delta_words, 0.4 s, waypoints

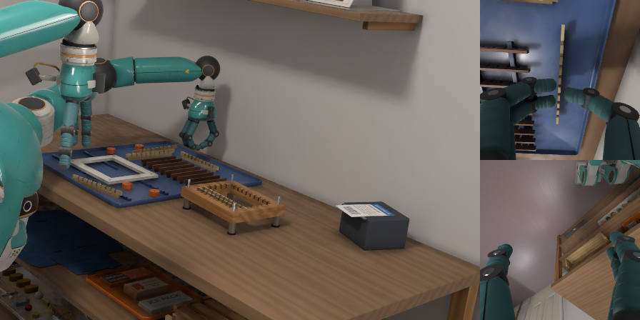R -244 368 1310, 0 100 0, -3 0 100, 126, tips 0 -75 146, 12 74 147, -12 74 147. L -55 586 2225, -1 100 0, 74 1 67, 9, tips 0 14 129, 12 -12 131, -12 -12 130. Base. Camera 637, 3 26 96, 99 -11 0

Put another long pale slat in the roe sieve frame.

L left 1 down 36 tipaway 0 open 1t500500500i500500499m500500500 B500500500
